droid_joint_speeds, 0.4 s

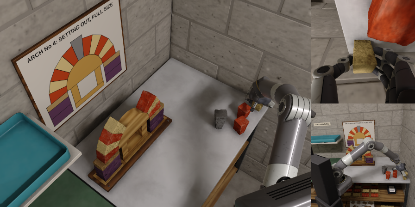R joints 44 50 14 83 -55 28 -33, 668 -476 71, 32 -40 -86, 87 48 9, 47, tips 0 -36 175, 30 35 178, 0 35 178, -30 34 178. Torso joints 734. Base. Camera -118 476 1376, 59 -25 -77, -40 -92 -1

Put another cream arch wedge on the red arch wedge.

[0.03, -0.09, 0.06, 0.01, 0.04, 0.10, -0.11, 0.79, 0.000, 0.012, -0.002, 0.000, -0.009, 0.000, 0.000, -0.009, 0.000, 0.000, -0.009, -0.002, 0.000, 0.000, 0.000, 0.000]
